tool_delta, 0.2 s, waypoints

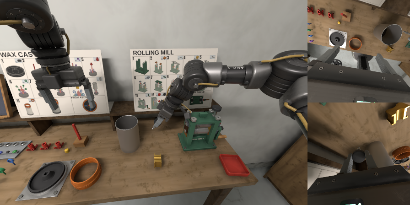R 21 374 435, -42 90 14, -31 0 -95, 36. L -268 205 322, 0 100 0, 100 0 10, 110. Base. Camera 498, 0 52 85, 100 0 0

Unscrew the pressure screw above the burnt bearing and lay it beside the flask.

R490503547517486531491 L500499500 B500500500
